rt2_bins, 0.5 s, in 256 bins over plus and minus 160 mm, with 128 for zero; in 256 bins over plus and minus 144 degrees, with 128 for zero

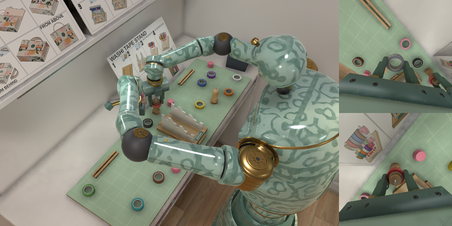R 602 -44 77, 0 0 -100, -59 -80 0, 44. L 564 160 135, -1 0 -100, 52 -86 0, 43. Base. Camera 36 753 1048, 36 -58 -73, -85 -53 0

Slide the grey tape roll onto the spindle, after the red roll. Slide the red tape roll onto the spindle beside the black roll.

0 128 128 102 128 128 128 177 128 128 128 128 128 128 178 128 128 128
